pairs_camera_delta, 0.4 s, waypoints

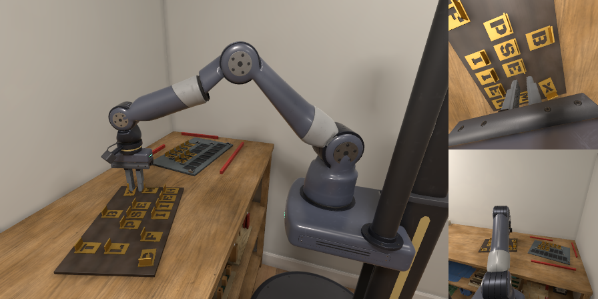R -272 114 759, -1 92 39, -100 -2 4, 17. Base. Camera 468, 1 -92 -39

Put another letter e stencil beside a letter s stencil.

position x=-5 y=+20 z=-14 rotation rx=+0.0 ry=-0.9 rz=-0.5 | base forward=+0 left=+0 turn_left=+0.0
